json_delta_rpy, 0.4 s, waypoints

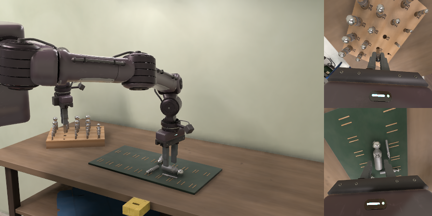R 601 -155 50, 0 0 -100, -98 -20 0, 33. L 435 373 98, 0 0 -100, -9 -100 0, 11. Base. Camera -215 -1150 586, 60 76 -25, 79 -61 2

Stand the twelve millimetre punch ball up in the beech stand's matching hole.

{"right": {"position": {"x": 0.7, "y": 1.3, "z": -2.2}, "rotation": {"roll": -0.2, "pitch": 0.2, "yaw": 0.0}}, "left": {"position": {"x": 0.0, "y": 0.2, "z": -3.2}, "grip": 0.00}, "base": {"forward": 0.1, "left": 0.0, "turn_left": 0.0}}
